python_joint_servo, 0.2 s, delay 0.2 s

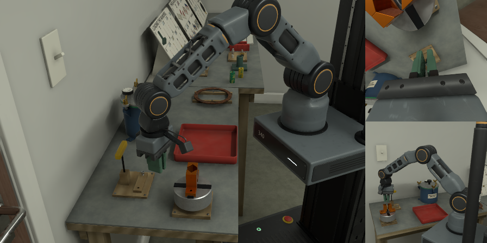R joints -9 40 84 0 56 58, 582 83 117, 1 -1 -100, 76 66 0, 8. Torso joints 478. Base. Camera 783 845 679, -30 -82 -48, -93 36 -4
arm.servo_j([-0.160, 0.691, 1.466, -0.008, 0.980, 1.021])
arm.gripper.move(0.008)
torso.move(0.478)
base.move(0.000, 0.000, 0.000)

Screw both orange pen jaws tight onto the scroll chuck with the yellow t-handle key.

arm.servo_j([-0.290, 0.628, 1.472, -0.003, 1.045, 1.826])
arm.gripper.move(0.000)
